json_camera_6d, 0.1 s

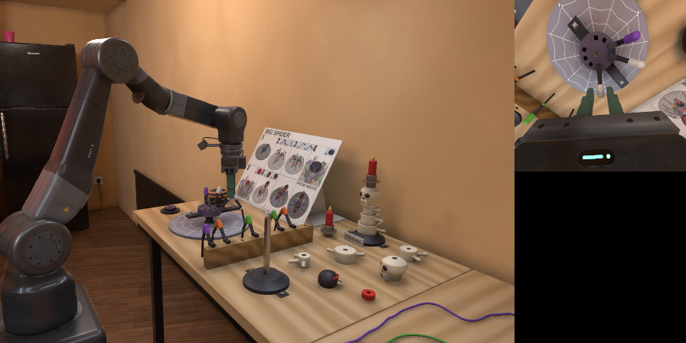R -80 64 1178, -1 98 22, 4 -22 97, 24. Base. Camera 427, 2 -98 -22
{"arm": {"position": [-0.080, 0.064, 1.178], "rotation": [-0.999, -0.022, 0.038, 0.041, -0.220, 0.975], "gripper": 0.024}, "base": [0.000, 0.000, 0.000]}

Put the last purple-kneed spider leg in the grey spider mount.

{"arm": {"position": [-0.082, 0.045, 1.158], "rotation": [-0.989, 0.023, -0.149, -0.150, -0.209, 0.966], "gripper": 0.024}, "base": [0.000, 0.000, 0.000]}
